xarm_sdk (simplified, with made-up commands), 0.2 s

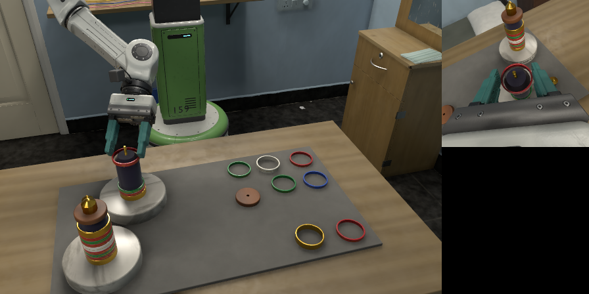R 746 -214 155, 79 -27 -56, -32 -95 0, 58. Base. Camera 1478 -161 669, -79 17 -58, 21 98 -1
arm.set_servo_cartesian([746.3, -213.7, 154.5, -180.0, -56.2, -18.9])
arm.set_gripper_position(527)
base.move(0.0, 0.0, 0.0)

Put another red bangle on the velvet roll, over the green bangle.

arm.set_servo_cartesian([746.4, -213.7, 124.2, -179.9, -56.2, -18.9])
arm.set_gripper_position(483)
base.move(0.1, 0.0, 0.0)
